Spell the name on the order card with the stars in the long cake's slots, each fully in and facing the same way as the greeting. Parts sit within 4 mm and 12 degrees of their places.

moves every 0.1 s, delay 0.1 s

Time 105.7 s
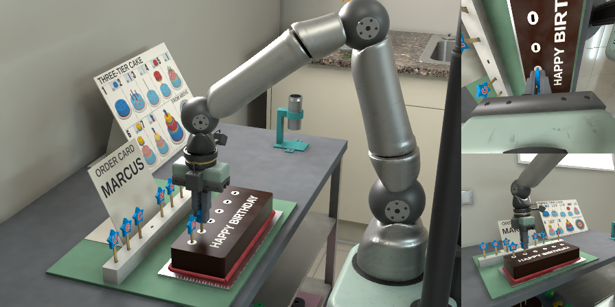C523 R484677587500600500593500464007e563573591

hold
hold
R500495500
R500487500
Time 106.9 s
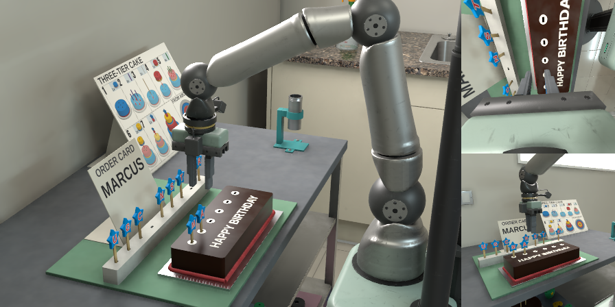C523 R483664608500600500593500464026e566572594

R497504551
R497504551
R498505552
R498505551
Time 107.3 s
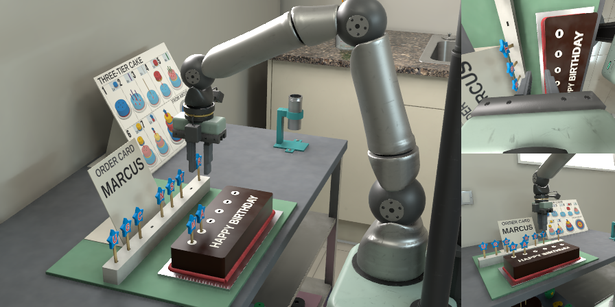C523 R482665628500600500593500464026e560574600

R497504551
R497504551
R497505549e483510518
R498504545e484510517
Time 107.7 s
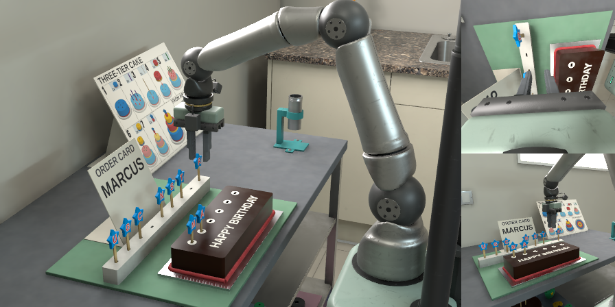C523 R481667651500600500593500464026e553578609

R498503535
R499502525
R499501514
hold
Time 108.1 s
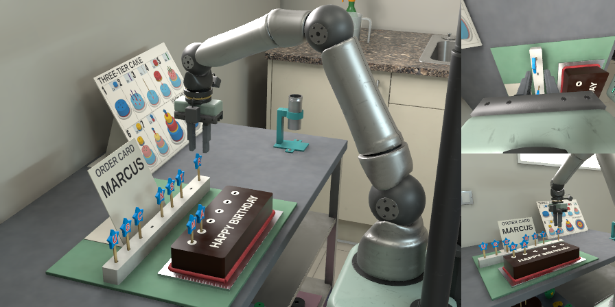C523 R480669665500600500593500464026e549581614

hold
R500500500
hold
R500505500
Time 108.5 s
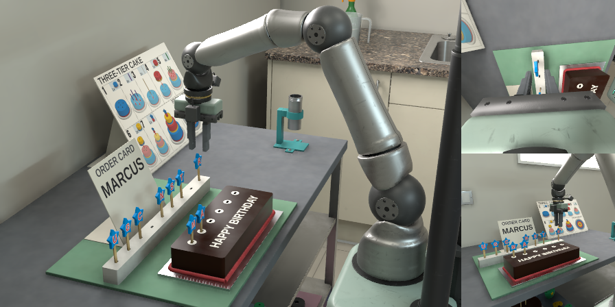C523 R480669665500600500593500464026e549581614

R500514499
R500521500
R500525500
R500522500
